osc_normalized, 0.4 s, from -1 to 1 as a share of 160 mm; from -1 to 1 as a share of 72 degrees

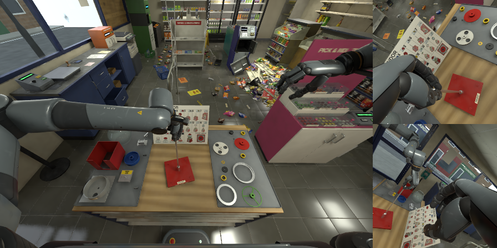R 518 -360 573, 8 40 -91, 17 90 41, 35, tips 17 21 124, 26 72 125, 6 72 124, -13 41 67. L 474 49 367, -29 12 -95, -88 36 31, 0, tips 18 -42 122, 24 -56 124, 6 -49 124, -13 -40 60. Base. Head 0 46. Camera 131 0 812, 70 0 -72, 0 -100 0

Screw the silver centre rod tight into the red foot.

[0.000, 0.000, 0.000, 0.000, 0.000, 0.000, 0.27, 0.000, 0.000, 0.000, 0.000, 0.000, 0.000, 0.000, 0.000, 0.000, 0.000, 0.000, 0.000, 0.010, 0.015, -0.001, 0.005, -0.003, -0.651, 1.00, 0.000, 0.000, 0.000, 0.000, 0.000, 0.000, 0.000, 0.000, 0.000, 0.000, -0.006, -0.005, 0.000, 0.000, 0.000, 0.000, 0.000]
